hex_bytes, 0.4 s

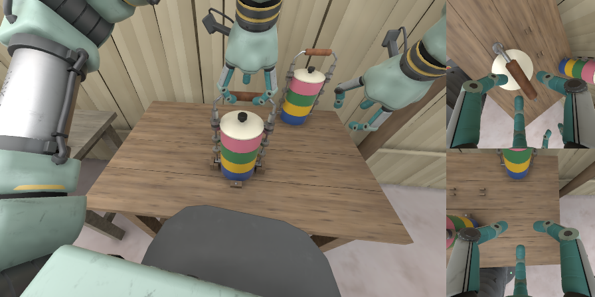R 313 230 327, 10 88 47, 82 20 -54, 51, tips 0 -33 147, 29 17 146, -29 17 146. L 51 191 343, 2 94 33, 12 -33 93, 52, tips 0 39 146, 26 -18 146, -25 -18 145. Base. Head 12 48. Camera 509, 0 75 66, 100 0 0

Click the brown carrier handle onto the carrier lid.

8008047FE800800800A468008008008008008008008008009227D15B57B37837F69728007EA80280C8078027EF80C801800800800800800
